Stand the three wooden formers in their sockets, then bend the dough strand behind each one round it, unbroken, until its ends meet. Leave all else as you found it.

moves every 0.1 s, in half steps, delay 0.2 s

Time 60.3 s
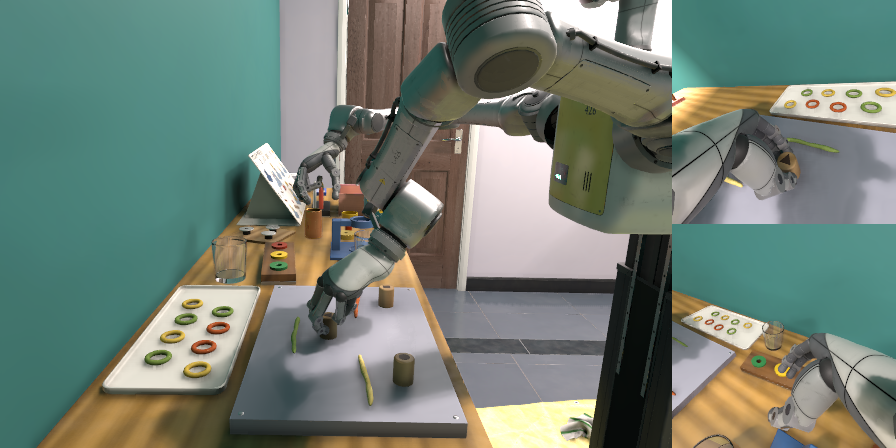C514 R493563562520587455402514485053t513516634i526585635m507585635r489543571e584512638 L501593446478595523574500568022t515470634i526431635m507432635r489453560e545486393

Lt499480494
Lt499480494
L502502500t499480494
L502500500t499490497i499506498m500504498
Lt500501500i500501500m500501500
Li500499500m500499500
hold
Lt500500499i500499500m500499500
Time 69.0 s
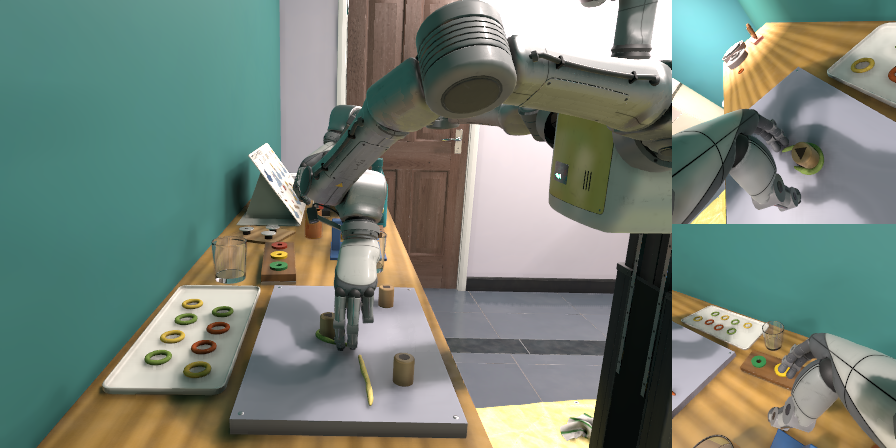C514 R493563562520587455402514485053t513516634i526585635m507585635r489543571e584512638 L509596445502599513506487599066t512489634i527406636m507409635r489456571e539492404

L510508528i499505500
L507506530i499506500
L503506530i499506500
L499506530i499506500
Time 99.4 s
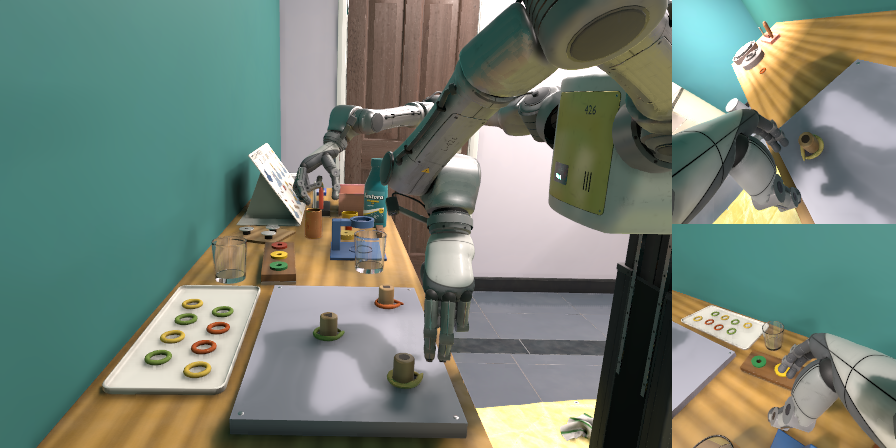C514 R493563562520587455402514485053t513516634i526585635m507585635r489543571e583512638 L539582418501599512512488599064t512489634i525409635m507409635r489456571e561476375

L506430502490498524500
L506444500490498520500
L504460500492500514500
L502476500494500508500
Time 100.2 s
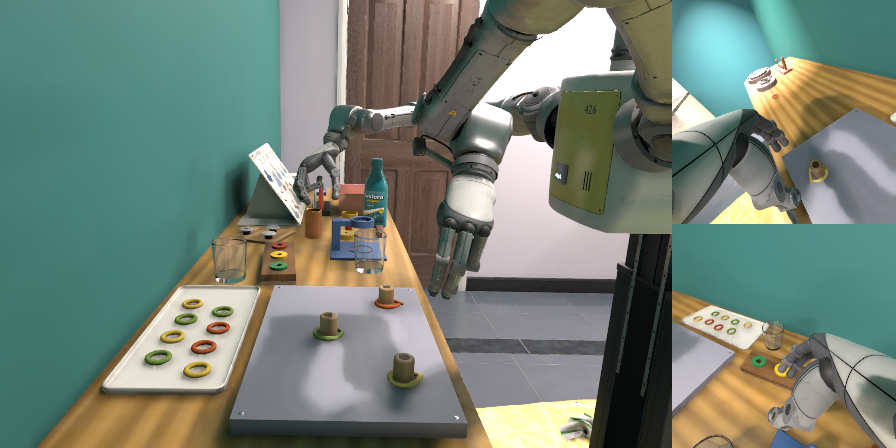C514 R493563562520587455402514485053t513516634i526585635m507585635r489543571e583512638 L539563418480598503513499599064t512489634i525409635m507409635r489456571e565465376

hold
hold
hold
hold
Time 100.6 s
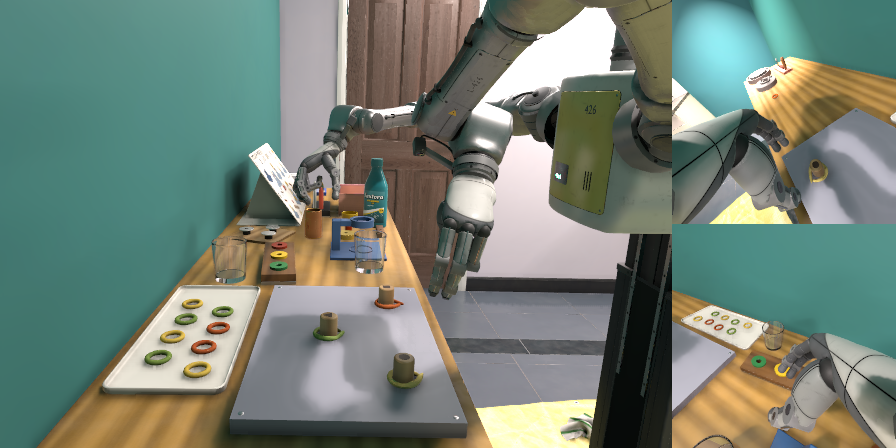C514 R493563562520587455402514485053t513516634i526585635m507585635r489543571e583512638 L539563418480598503513499599064t512489634i525409635m507409635r489456571e565465376

hold
hold
hold
hold
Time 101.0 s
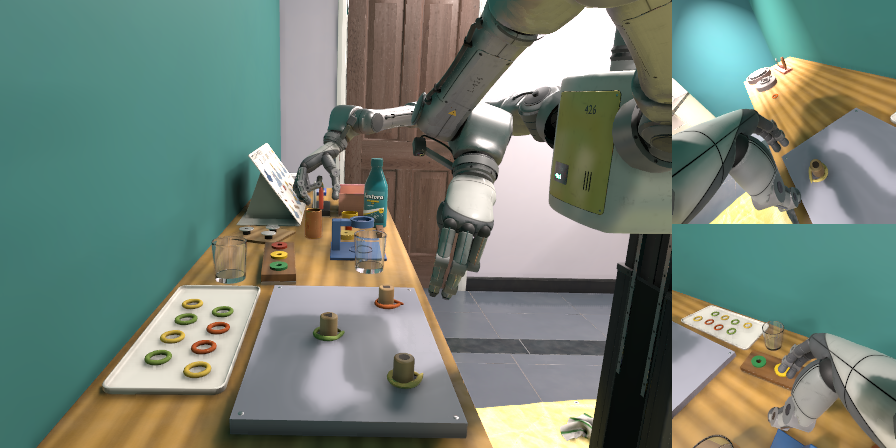C514 R493563562520587455402514485053t513516634i526585635m507585635r489543571e583512638 L539563418480598503513499599064t512489634i525409635m507409635r489456571e565465376

done
